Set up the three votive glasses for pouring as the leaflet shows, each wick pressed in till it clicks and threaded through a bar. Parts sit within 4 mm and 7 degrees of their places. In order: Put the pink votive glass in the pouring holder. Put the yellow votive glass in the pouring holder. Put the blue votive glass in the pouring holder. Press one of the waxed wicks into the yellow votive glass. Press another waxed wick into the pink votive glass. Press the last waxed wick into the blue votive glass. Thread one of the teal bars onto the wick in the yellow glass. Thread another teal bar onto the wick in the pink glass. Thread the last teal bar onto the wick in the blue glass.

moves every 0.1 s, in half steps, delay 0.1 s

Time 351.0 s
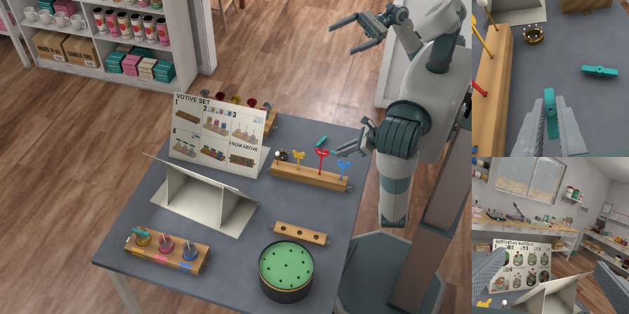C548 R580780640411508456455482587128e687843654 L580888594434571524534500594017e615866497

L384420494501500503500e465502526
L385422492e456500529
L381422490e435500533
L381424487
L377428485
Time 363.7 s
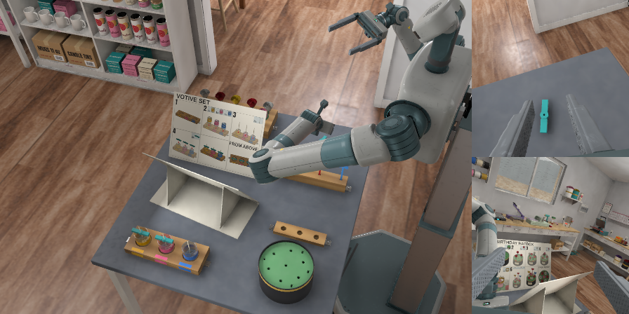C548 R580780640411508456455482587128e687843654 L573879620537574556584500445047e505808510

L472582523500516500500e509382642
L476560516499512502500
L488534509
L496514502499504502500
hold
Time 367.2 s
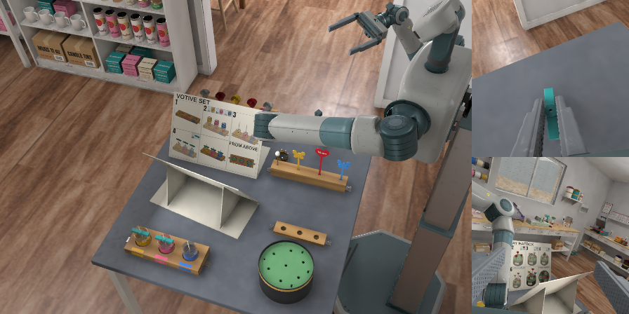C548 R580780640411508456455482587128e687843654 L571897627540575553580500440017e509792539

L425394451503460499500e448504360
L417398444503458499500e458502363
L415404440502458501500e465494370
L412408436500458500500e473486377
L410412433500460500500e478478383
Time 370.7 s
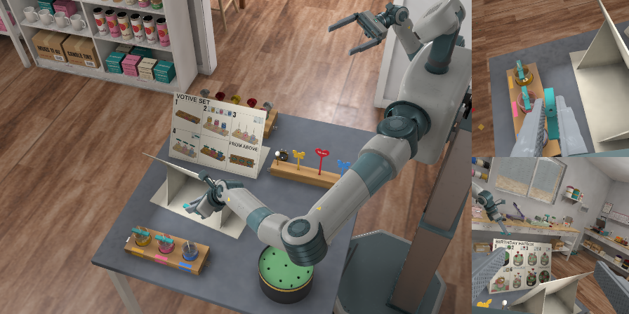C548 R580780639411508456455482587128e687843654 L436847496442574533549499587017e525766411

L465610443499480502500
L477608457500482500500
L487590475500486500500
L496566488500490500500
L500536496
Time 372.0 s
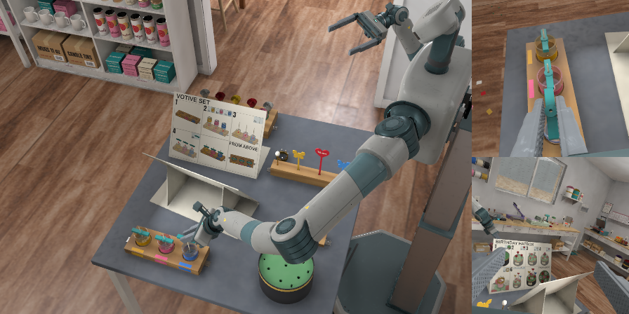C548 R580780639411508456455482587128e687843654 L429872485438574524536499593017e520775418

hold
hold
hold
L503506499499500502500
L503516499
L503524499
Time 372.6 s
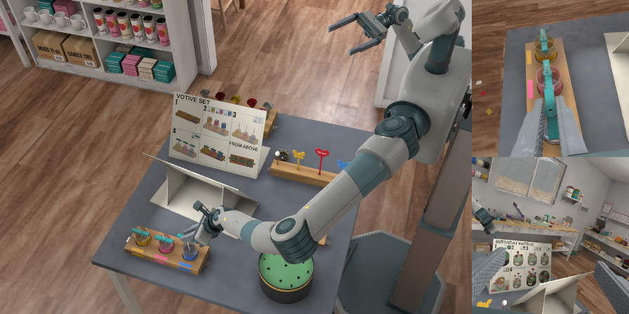C548 R580780639411508456455482587128e687843654 L429873486438574524536500593017e520775418

L502526501
L503528499
L503530499
L503532499
L503536502
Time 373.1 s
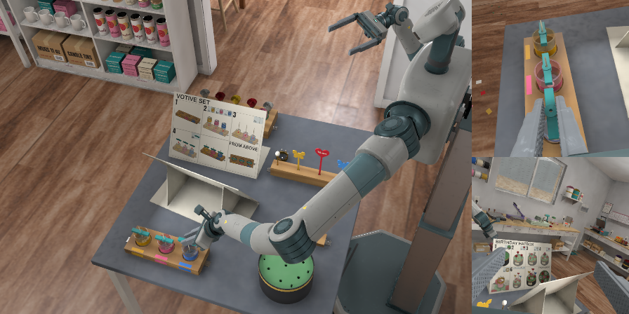C548 R580780639411508456455482587128e687843654 L429879486437574524536500593017e519778420

L503534499
L503532499
L503520499
hold
hold
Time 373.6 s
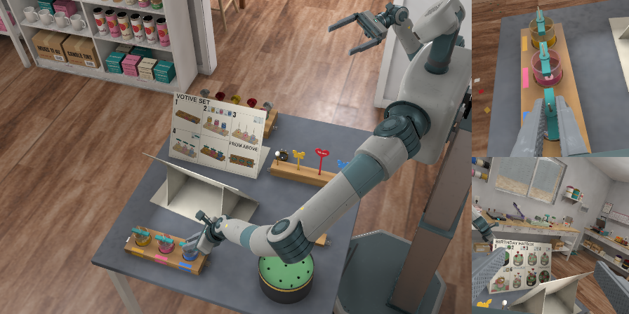C548 R580780639411508456455482587128e687843654 L429886486437574524536500593017e518782422

hold
L503498499500498500517
hold
hold
hold
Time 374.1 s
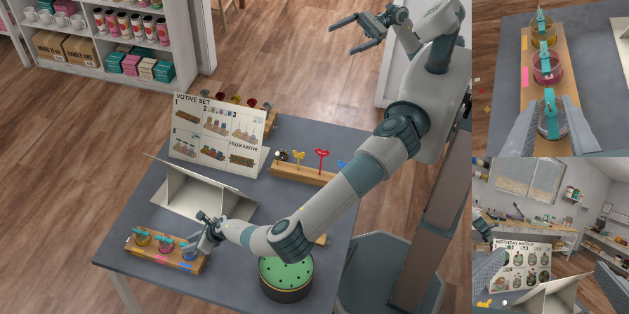C548 R580780639411508456455482587128e687843654 L429886486437574523535500594034e518783423

L506488499
L511472497
L523448493
L539428486
L552410480500500500513
L561396477
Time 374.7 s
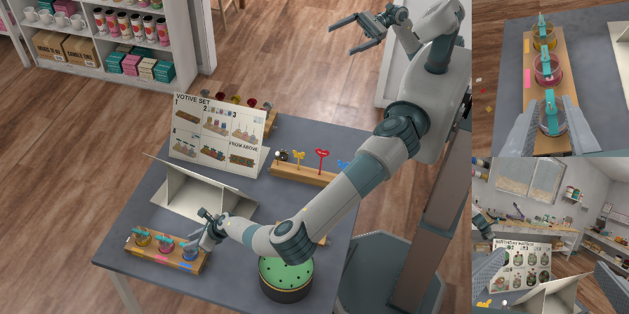C548 R579780639411508456455482587128e687843654 L432880485437574523535500594034e520778418

L563390478500502500514
L563390478
L555404483500502500503
L543426487500500500500
L529452492
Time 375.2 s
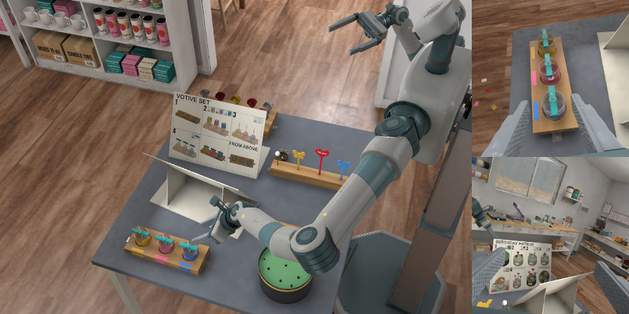C548 R580780639411508456455482587128e687843654 L444858480437574523535501594060e532767405

L515474495
L507490500
hold
hold
hold
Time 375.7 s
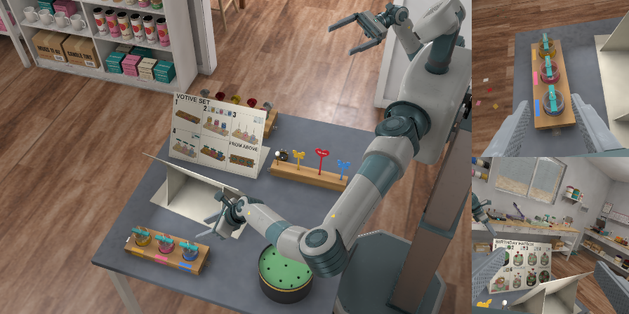C548 R579780639411508456455482587128e687843654 L448852479437574523535500594060e536764402

hold
hold
hold
hold
hold
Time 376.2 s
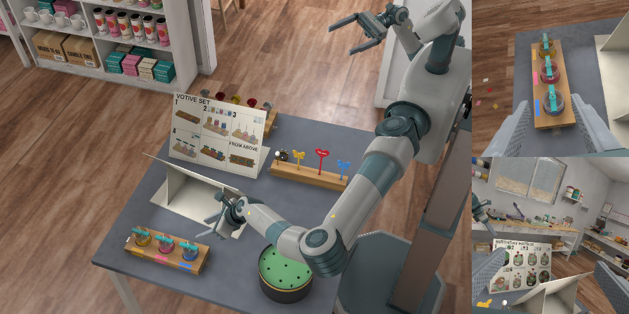C548 R580780639411508456455482587128e687843654 L448852479437574523535500594060e536764402

hold
hold
hold
hold
hold
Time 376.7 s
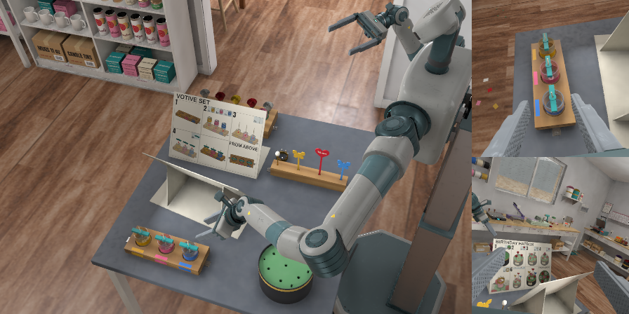C548 R580780639411508456455482587128e687843654 L448852479437574523535500594060e536764402

done
